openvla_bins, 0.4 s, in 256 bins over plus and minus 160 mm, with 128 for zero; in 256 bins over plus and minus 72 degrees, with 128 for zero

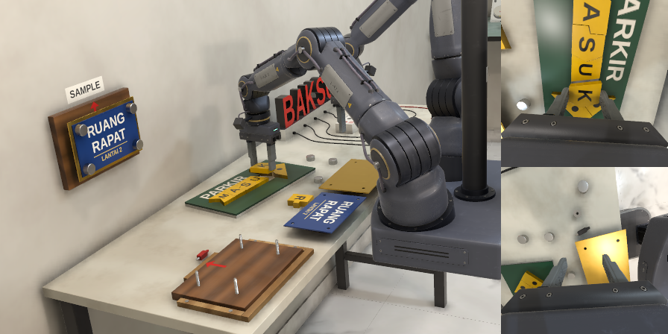R 284 -104 1847, 11 93 34, 76 14 -63, 64. L 35 -8 1879, 11 94 33, -76 -14 63, 54. Base. Camera 682, -11 -94 -34

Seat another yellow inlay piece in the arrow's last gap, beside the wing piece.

129 128 128 128 128 128 149 129 131 130 128 128 128 103 128 128 128
